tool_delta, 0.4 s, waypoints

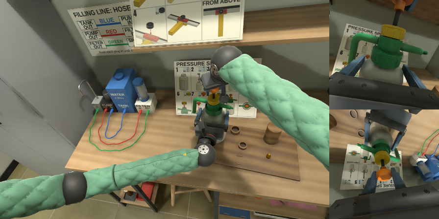R 91 518 550, -10 88 46, -98 0 -20, 38. L 89 659 545, 33 -1 95, 95 0 -33, 104. Base. Camera 842, -14 73 67, 98 19 0

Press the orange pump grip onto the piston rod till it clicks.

R505500510500499500488 L497499500500499500486 B500500500
